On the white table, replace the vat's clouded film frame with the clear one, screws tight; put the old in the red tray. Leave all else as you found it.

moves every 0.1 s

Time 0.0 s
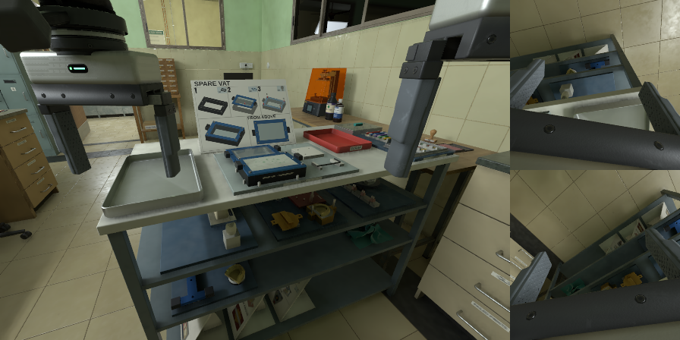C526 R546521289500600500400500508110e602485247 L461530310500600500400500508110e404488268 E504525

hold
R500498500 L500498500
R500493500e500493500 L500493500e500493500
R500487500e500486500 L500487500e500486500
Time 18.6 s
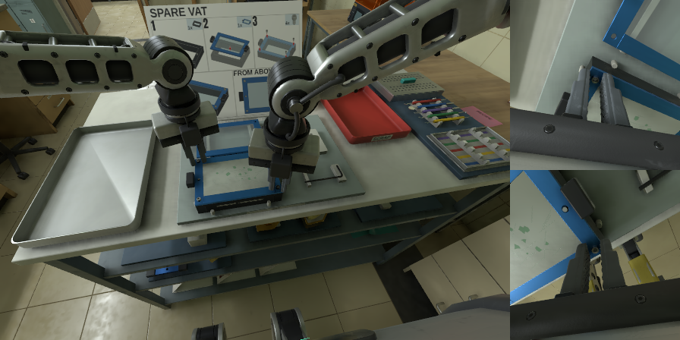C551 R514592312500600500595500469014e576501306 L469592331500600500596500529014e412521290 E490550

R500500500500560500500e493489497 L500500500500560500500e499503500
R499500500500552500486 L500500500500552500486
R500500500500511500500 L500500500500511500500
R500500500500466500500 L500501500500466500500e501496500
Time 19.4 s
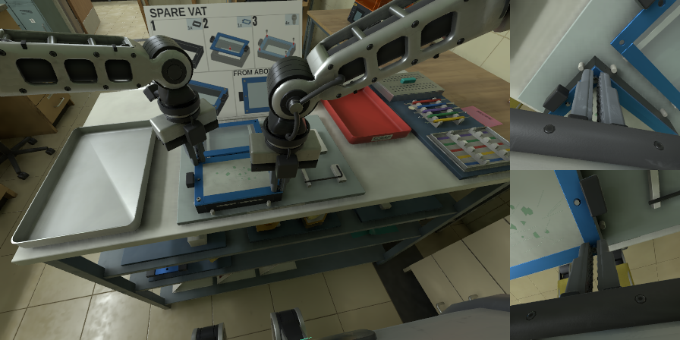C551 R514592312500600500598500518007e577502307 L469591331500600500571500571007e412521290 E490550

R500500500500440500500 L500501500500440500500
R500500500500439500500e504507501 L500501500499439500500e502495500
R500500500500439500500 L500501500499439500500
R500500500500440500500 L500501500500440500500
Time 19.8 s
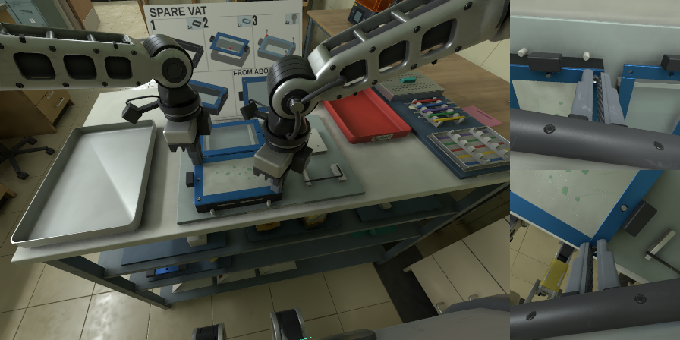C551 R514591312500600500547500588007e578505307 L469591331500600500489500599007e413518290 E490550

R500500500499440500500e503506501 L500501500500440500500e502494501
R500500500499440500500 L500501500500439500500
R500500500500439500500 L500501500499439500500
R500500500500439500500e502505501 L500500500499440500500e502494500
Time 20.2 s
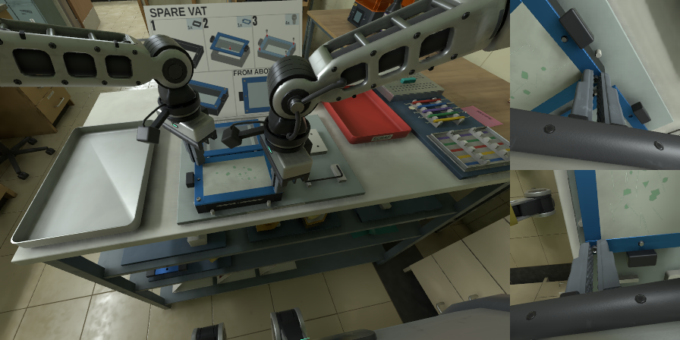C551 R514591312500600500460500592007e580508308 L469591331500600500415500553007e413517290 E490550

R500500500500440500500 L500501500500440500500
R500500500500440500500 L500501500500440500500e502492499
R500500500500439500500 L500501500500440500500
R500500500500439500500e501503500 L500501500500439500500e504492500
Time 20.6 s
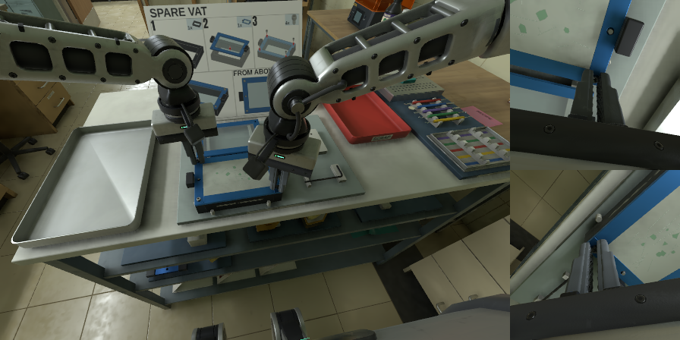C551 R514591312500600500403500526007e581510308 L469591331500600500406500467007e415514290 E490550

R500500500500440500500 L500501500500439500500
R500500500500440500500 L500501500500440500500
R500500500500440500500e501504501 L500501500500440500500e505491499
R500500500500439499500 L500500500500439500500
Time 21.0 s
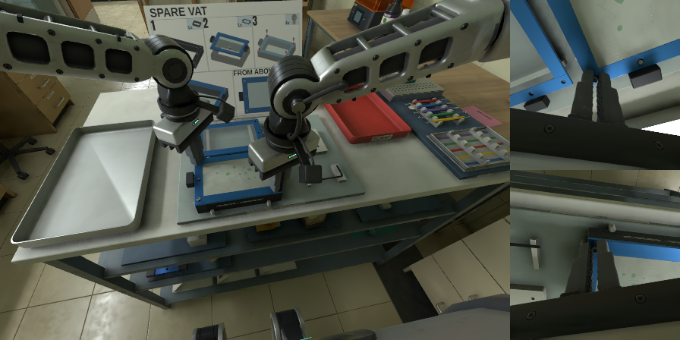C551 R514591312499600500413500451007e582512308 L469591331500600500457500410007e416510290 E490550

R500500500500439499500 L500500500500439500500e505490499
R500500500500444500500 L500500500500444500500
R500500500500465500500 L500500500500465500500
R500500500500487500500 L500500500500487500500
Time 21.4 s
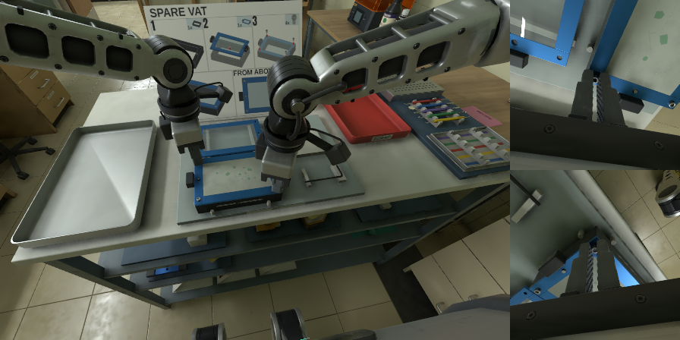C551 R514591312500600500471500404007e582514309 L469591331500600500531500405007e418507289 E490550

hold
hold
R500500500500525500510e499496499 L500501500500525500510e498502500
R500500500500550500507 L500501500500550500507
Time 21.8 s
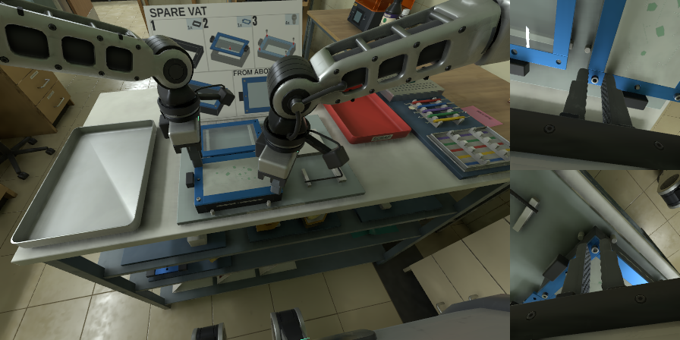C551 R514591312500600500449500414016e582513309 L469591331500600500507500400016e418507289 E490550

R500500500500560500500 L500500500500560500500e495509501
R500500500500560500500 L500500500500560500500
R500500500500560500500e498494499 L500500500500560500500e496508501
R500500500500560500500 L500500500500561500500
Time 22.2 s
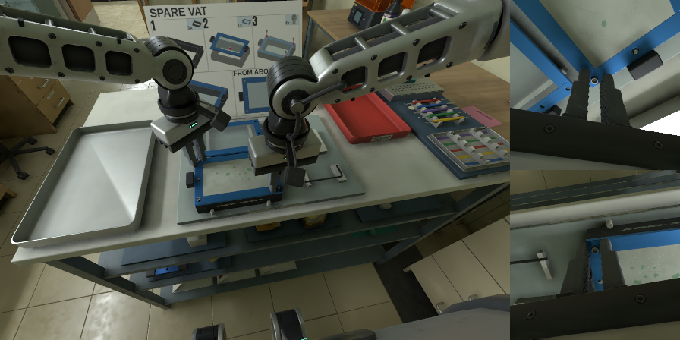C551 R514591312500600500401500485014e581511308 L469591331500600500427500432014e416511290 E490550

R500500500500561500500 L500499500500561500500
R500500500500561500500e498494499 L500500500500560500500e497507500
R500500500500560500500 L500500500500560500500
R500500500500560500500 L500500500500560500500e498505500
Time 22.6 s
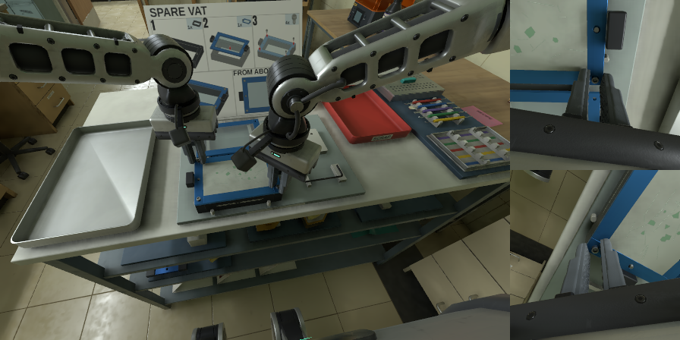C551 R514591312500600500427500568014e580509308 L469591331500600500401500515014e414515290 E490550

R500500500500561500500 L500501500500561500500
R500500500501561500500e498493499 L500500500500561500500e498505500
R500500500501560500500 L500500500500560500500
R500500500500560500500e497493499 L500500500500560500500
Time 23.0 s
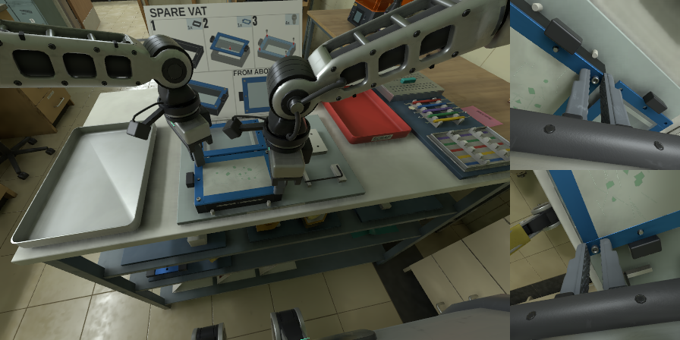C551 R514591312500600500508500600014e579507308 L469591331500600500450500587014e413517290 E490550

R500500500500560500500 L500500500500560500500
R500500500500561500500 L500500500500560500500e499503500
R500500500500561500500 L500500500501561500500
R500500500500560500500e496491498 L500500500501561500500
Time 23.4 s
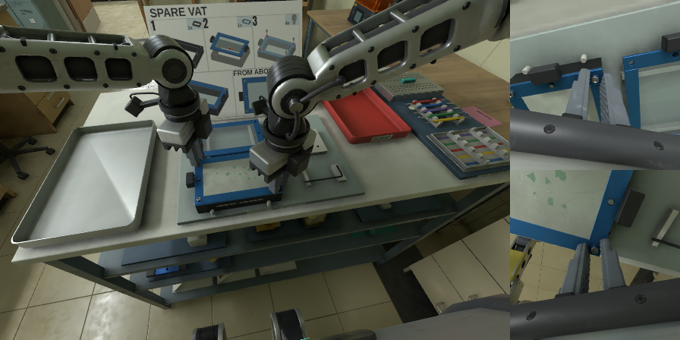C551 R514591312500600500583500555014e578505307 L469591331500600500537500593014e412520290 E490550

R500500500500560500500 L500501500500560500500
R500500500500560500500 L500500500500560500500e499504500
R500500500500560500500 L500500500500561500500
R500500500500561500500e494489497 L500500500500561500500e500501500
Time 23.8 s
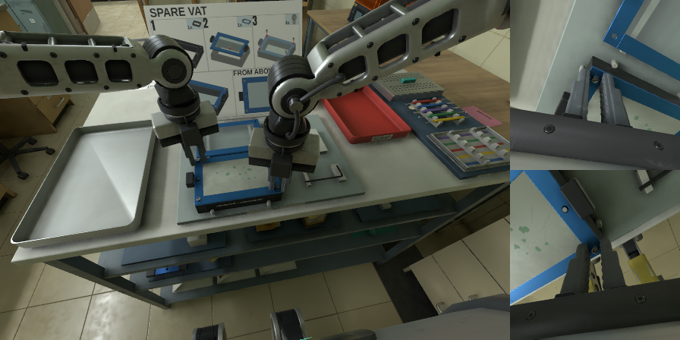C551 R514591312500600500598500481014e576501306 L469591331500600500592500540014e412522290 E490550

R500500500500561500500 L500500500500560500500
R500499500500552500486 L500500500500552500486
R500500500500510500500 L500500500500511500500
R500500500500466500500 L500500500500466500500e501496500
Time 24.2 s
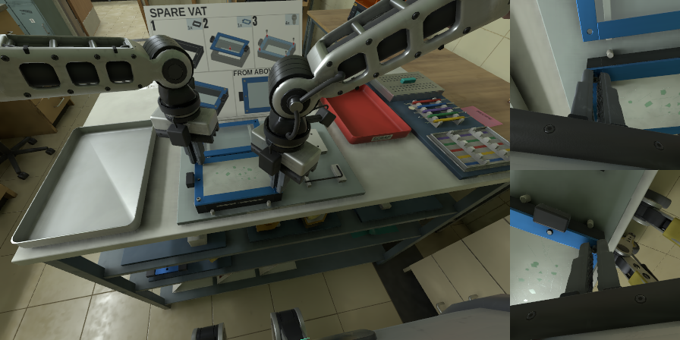C551 R514591312500600500576500435007e575498305 L469591331500600500599500489007e412523290 E490550

R500500500500444500500 L500500500500444500500
R500500500500439500500 L500500500500439500500e501495500
R500500500500439500500 L500500500500439500500
R500500500500440500500e503506502 L500500500500440500500e502495500
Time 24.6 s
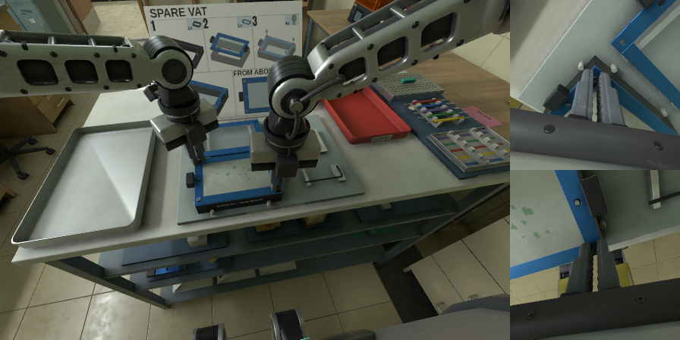C551 R514591312500600500598500518007e577502307 L470591331500600500571500571007e412521290 E490550

R500500500500440500500 L500500500500440500500
R500500500500439500500 L500500500500439500500e502494500
R500500500500439500500 L499500500500439500500
R500500500500440500500e503506501 L499500500499440500500
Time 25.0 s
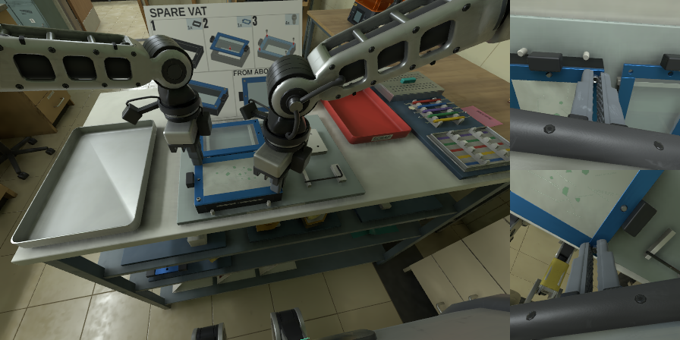C551 R514591312500600500547500588007e579505307 L470591331500600500489500599007e412519290 E490550

R500500500500440500500 L499500500499440500500
R500500500500440500500 L500500500499439500500e503493500
R500500500500439500500e503505501 L500500500500439500500
R500500500500439500500 L500500499500440500500
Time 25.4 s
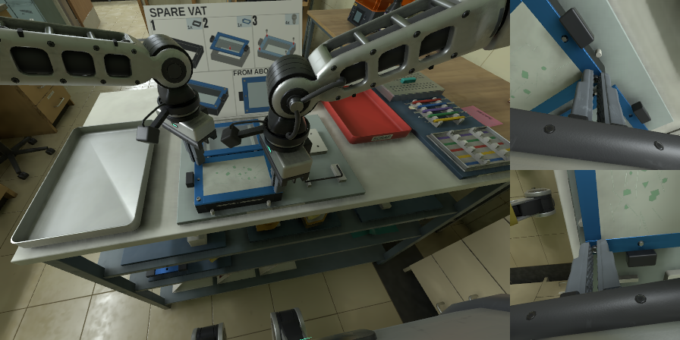C551 R514591312500600500460500592007e580508308 L469591331500600500415500553007e413516290 E490550

R500500500500440500500 L500500499499440500500
R500500500500440500500e502504500 L500500499499440500500e502494500
R500500500500440500500 L500500499499439500500
R500500500500439500500 L500500499500439500500e504491500
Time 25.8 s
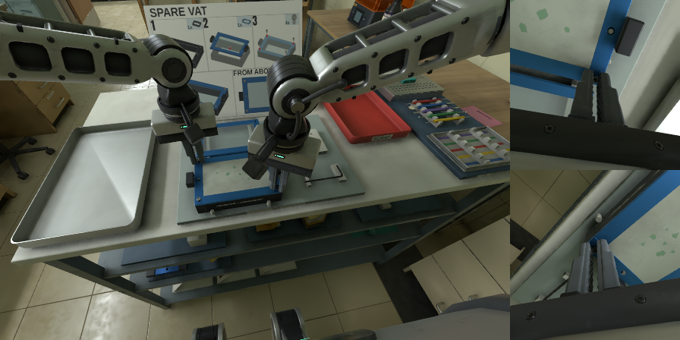C551 R514591312500600500404500527007e581510308 L469591331500600500406500466007e414514290 E490550

R500500500500439500500 L500500499500440500500
R500500500500440500500 L500500499500440500500e505491500
R500500500500440500500e501503500 L500500499499440500500
R500500500500439500500 L500500500499440500500
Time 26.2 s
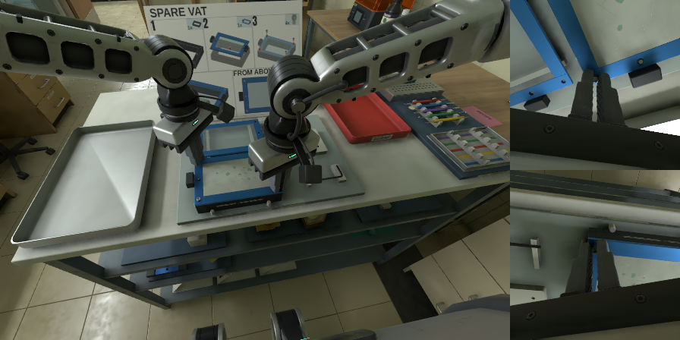C551 R514591312500600500419500441007e582512308 L469591331500600500467500406007e416510289 E490550

R500500500500439500500 L500500500500440500500e506491500
R500500500500444500500 L500500500500443500500
R500500500500465500500 L500500500500464500500
R500500500500487500500 L500500500500487500500
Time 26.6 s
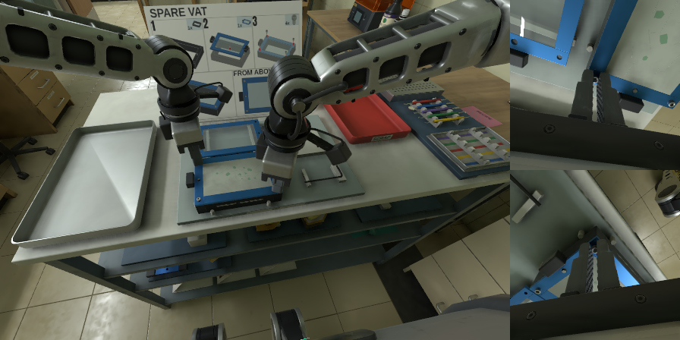C551 R514591312500600500471500404007e583514308 L469591331500600500531500405007e418507289 E490550

hold
hold
R500500500500525500510e497496500 L500500500500525500510e499502500
R500500500500550500507 L500500500500550500507
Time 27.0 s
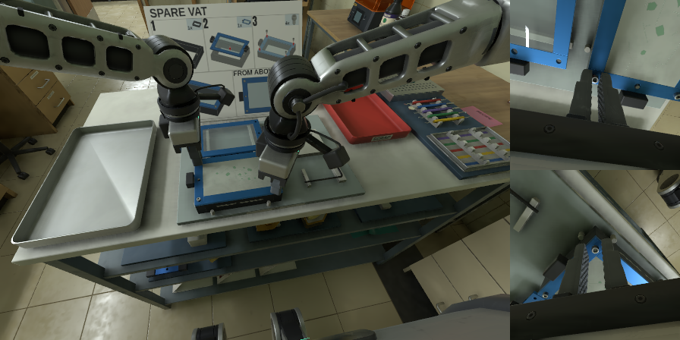C551 R514591312500600500449500414017e582513308 L469591331500600500507500400017e418508289 E490550

R500500500500560500500 L500500500500560500500
R500500500500560500500e497495499 L500500500500560500500e494509500
R500500500500560500500 L500500500500560500500
R500500500500561500500 L500500500500561500500e496507500
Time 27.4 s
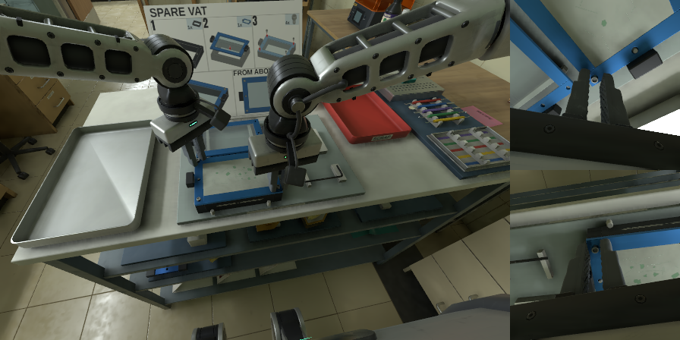C551 R514591312500600500401500486014e582511308 L469591331500600500427500432014e415512290 E490550

R500500500500561500500 L501500500500561500500
R500500501500560500500e497494499 L500500500500560500500e497506500
R500500500500560500500 L500500500500560500500
R500500500500561500500 L500500500500560500500e497506500
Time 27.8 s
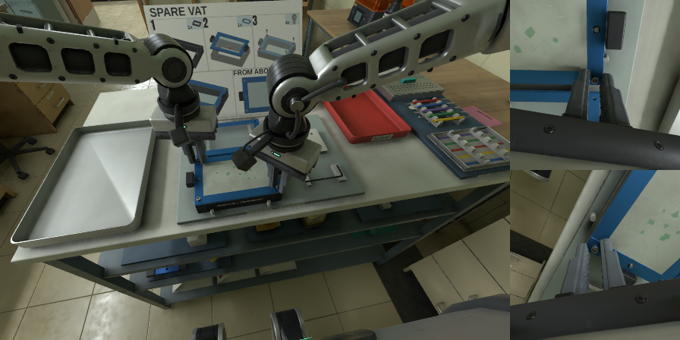C551 R514591312500600500427500569014e581509308 L469591331500600500401500515014e414515290 E490550

R500500500500561500500 L500500500500560500500
R500500500500560500500e498493499 L500500500500561500500e498505500
R500500500500560500500 L500501500500561500500
R500500500500560500500 L500500500500560500500
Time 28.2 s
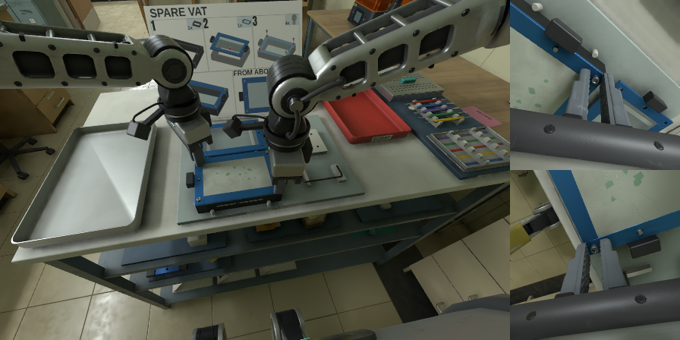C551 R514591312500600500508500600014e580507308 L470591331500600500450500587014e413518290 E490550

R500500500501560500500e497493498 L500500500500560500500e499503501
R500500500501561500500 L500500500500561500500
R500500499500561500500 L500500500500561500500
R500500500500560500500e496492498 L500500500500560500500e499504500
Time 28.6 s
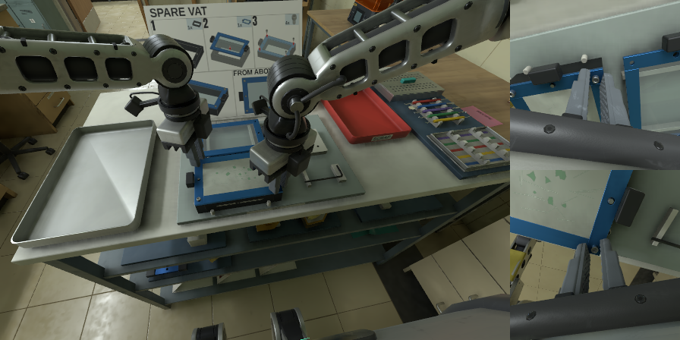C551 R514591312500600500583500556014e578505307 L469591331500600499537501593014e412520290 E490550

R500500500500560500500 L500500500500560500500
R500500500500561500500 L500500500501561500500
R500500500500560500500e494490498 L500501500500560500500e499503500
R500500500500560500500 L500500500500560500500
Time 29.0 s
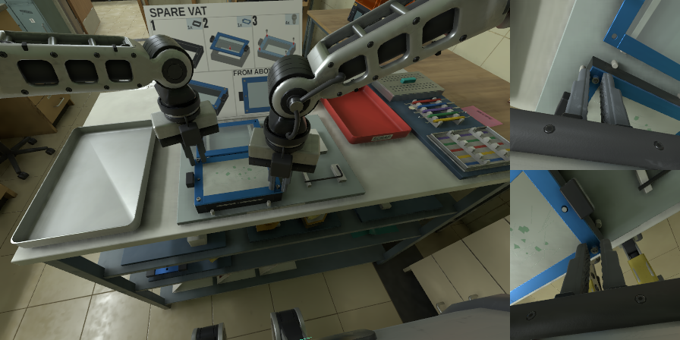C551 R514591312500600500595500470014e576501306 L469591331500600500596501530014e412522290 E490550

R500499500500561500500 L500500500500561500500
R500500500500552500486 L500500500500553500486e500501500
R500500500500510500500 L500500501500510500500
R500500500500466500500 L500499500500465500500
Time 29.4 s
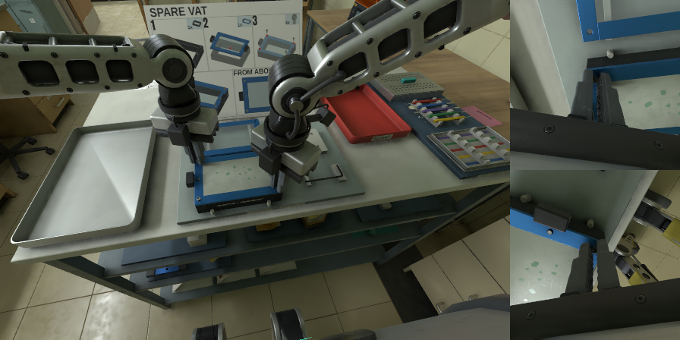C551 R514591312500600500576500435007e575498305 L469591331500600500599500490007e412522290 E490550

R500500500500444500500e504507502 L500500500500444500500
R500500500500440500500 L500500500500440500500e501495500
R500500500500439500500 L500500500500439500500
R500500500500439500500 L500500500500439500500
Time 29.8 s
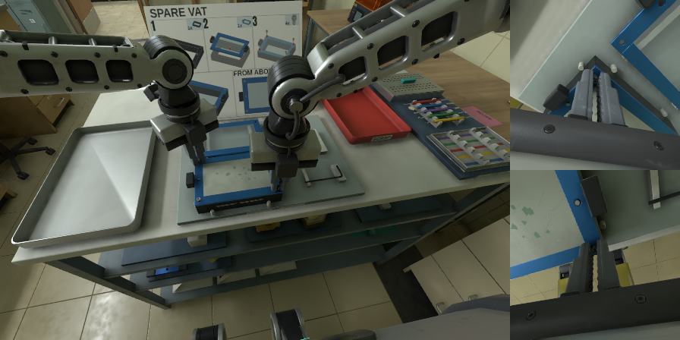C551 R514591312500600500600500507007e577502307 L469591331500600500578500562007e412521290 E490550

R500500500500440500500 L500500500500440500500e500495499
R500500500500440500500 L500500500500440500500
R500500500500440500500e503505501 L500500500500440500500e502493500
R500500500500440500500 L500500500500439500500
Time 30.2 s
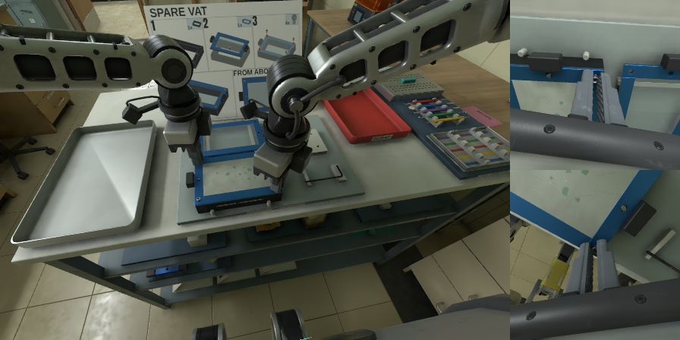C551 R514591312500600500557500582007e579505307 L470591331500600500500500600007e412519290 E490550

R500500500500439500500 L500500500499439500500
R500500500500439500500e503506501 L500500500499440500500e502494500
R500500500500440500500 L500500499500440500500
R500500500500440500500 L500500499500439500500
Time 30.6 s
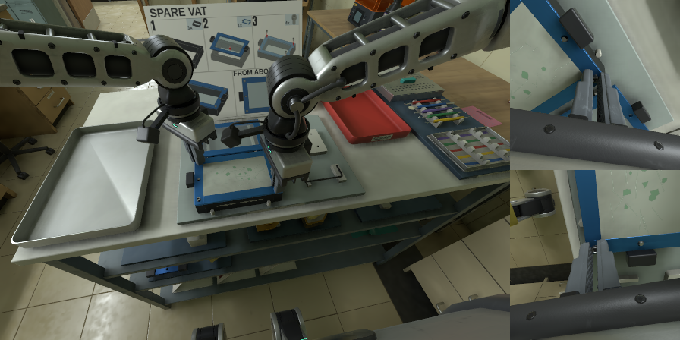C551 R514591312500600500461500592007e580508308 L469591331500600501415500553007e413517290 E490550

R500500500500439500500e503504500 L500500499499439500500e503493500
R500500500500439500500 L500500499499440500500
R500500500500440500500 L500500499500440500500
R500500500500440500500e502504501 L500500499500440500500e503492500
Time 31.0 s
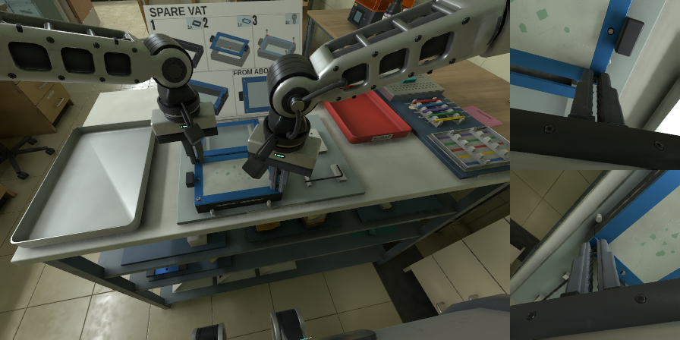C551 R514591312500600500404500527007e581510308 L469591331500600501406500467007e414514290 E490550

R500500500500439500500 L500500499499440500500
R500500500500439500500 L500500499499439500500e504490499
R500500500500440500500 L500500499500439500500
R500500500500440500500e501502500 L500500500500440500500
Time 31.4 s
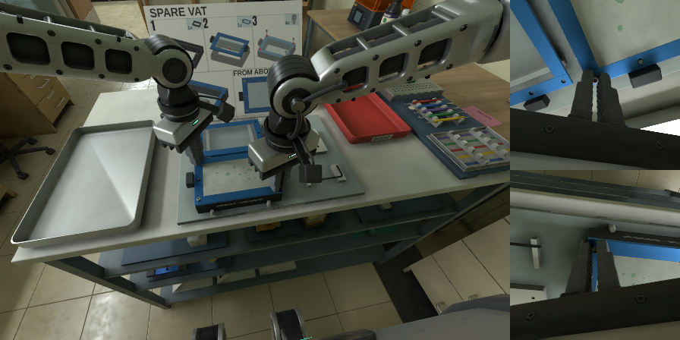C551 R514591312500600500419500441007e582513308 L469591331500600500467500405007e416510290 E490550

R500500500500440500500 L500500500500440500500
R500500500500444500500 L500500500500444500500e506490499
R500500500500464500500 L500500500500464500500
hold
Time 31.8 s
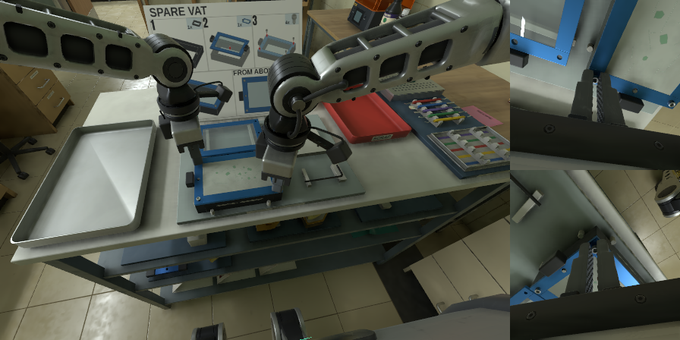C551 R514591312500600500470500405007e582513308 L469591331500600500530500405007e418507289 E490550

R500500500500498500500 L500500500500498500500
hold
R500500500500504500510 L500500500500504500510
R500500500500525500507 L500500500500525500507
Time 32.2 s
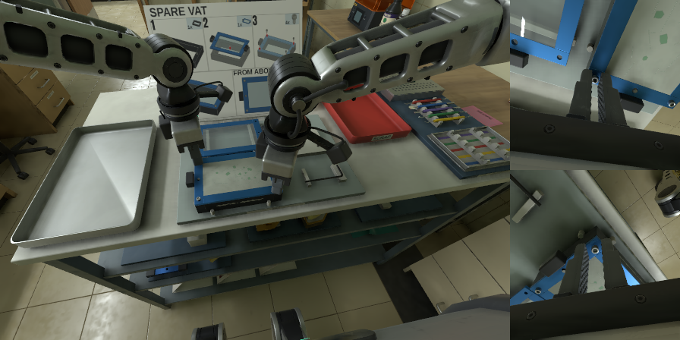C551 R514591312500600500466500406017e583514308 L469591331500600500525500403016e418507289 E490550

R500500500500547500500e497496500 L500500500500548500500
R500500500500558500500 L500500500500558500500
R500500500500560500500e497494499 L500500500500560500500e495507500
R500500500500561500500 L500500500500561500500
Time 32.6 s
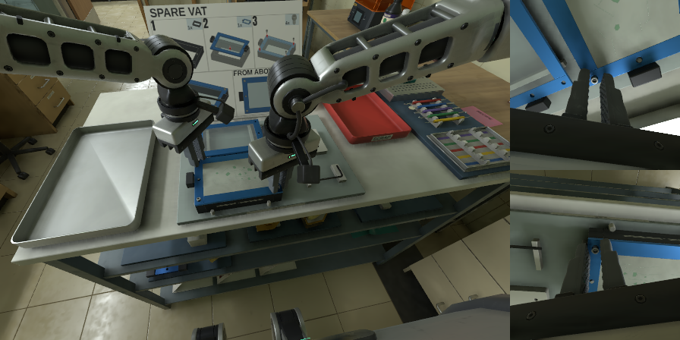C551 R514591312500600500407500464014e582512308 L469591331500600500444500417014e416511290 E490550

R500499500500561500500 L500499500500561500500
R500500500500560500500e498495499 L500500500500560500500e497507501
R500500500500560500500 L500500501500560500500
R500500500500561500500 L500500500500560500500e497506500
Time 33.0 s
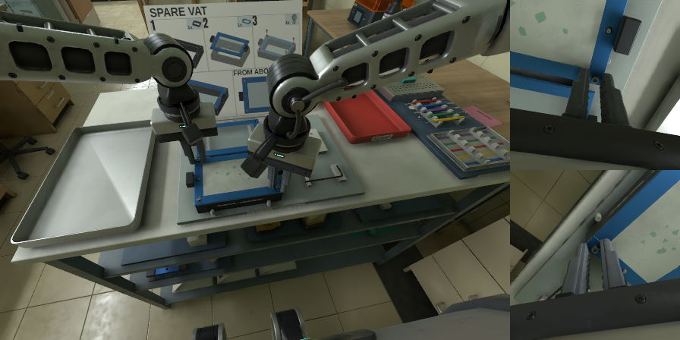C551 R514591312500600500414500551014e581510308 L469591331500600500400500492014e414514290 E490550

R500500500500561500500 L500501500500560500500
R500500500500560500500e497493499 L500500500500561500500e498505500
R500500500500560500500 L500500500500561500500
R500500500500560500500 L500500500500560500500
